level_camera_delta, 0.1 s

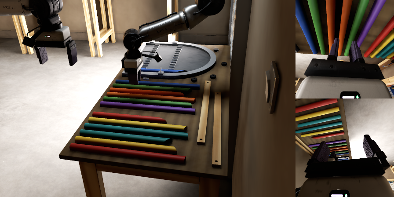R -309 371 910, 0 100 0, -97 0 24, 94. L -86 576 1146, -1 100 -5, -24 -5 -97, 31. Base. Camera 669, -3 50 86, 100 6 0

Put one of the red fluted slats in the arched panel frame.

R500500500 L482500451502500499501 B500500500
